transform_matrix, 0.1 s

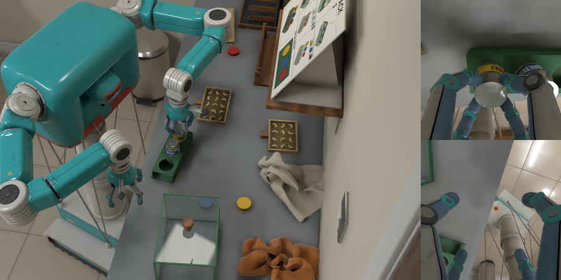R 388 -258 106, 0 1 -100, -99 14 0, 100, tips 0 -57 123, 56 0 123, 0 56 123, -57 0 123. L 380 46 88, -2 -1 -100, 85 -52 -1, 32, tips 0 22 123, 22 0 123, 0 -23 123, -23 0 123. Base. Camera 1062 -912 1419, -33 56 -76, 86 51 0
right matrix: -0.135 -0.991 0.000 0.388 -0.991 0.135 0.006 -0.258 -0.006 0.001 -1.000 0.106; gripper: 0.100; thumb: 0.000 -0.057 0.123; index: 0.056 0.000 0.123; middle: 0.000 0.056 0.123; ring: -0.057 0.000 0.123
left matrix: 0.524 0.852 -0.019 0.380 0.852 -0.524 -0.013 0.046 -0.021 -0.010 -1.000 0.088; gripper: 0.032; thumb: 0.000 0.022 0.123; index: 0.022 0.000 0.123; middle: 0.000 -0.023 0.123; ring: -0.023 0.000 0.123
base: 0.000 0.000 0.000

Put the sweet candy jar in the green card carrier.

right matrix: -0.135 -0.991 0.001 0.387 -0.991 0.135 0.006 -0.258 -0.006 0.000 -1.000 0.106; gripper: 0.099; thumb: 0.000 -0.056 0.123; index: 0.057 0.000 0.123; ring: -0.056 0.000 0.123
left matrix: 0.524 0.852 -0.018 0.380 0.851 -0.524 -0.013 0.046 -0.020 -0.009 -1.000 0.082; gripper: 0.017; thumb: 0.000 0.004 0.114; index: 0.000 -0.002 0.112; middle: 0.003 0.002 0.110; ring: 0.002 -0.002 0.110
